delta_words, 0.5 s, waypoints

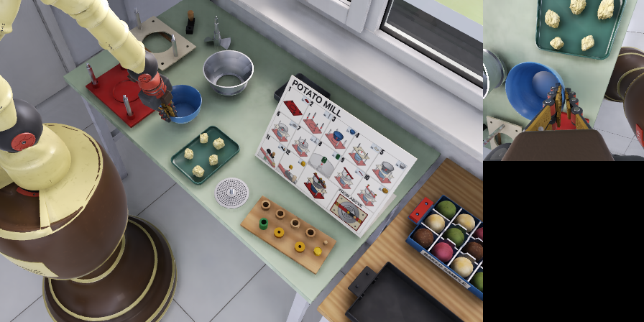R -234 1162 901, 10 98 17, -52 20 -83, 7. Base. Camera 1254, 0 85 53, 100 0 0

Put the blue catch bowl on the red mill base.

R left 48 up 118 away 26 ccw 1 close 7 B500500500
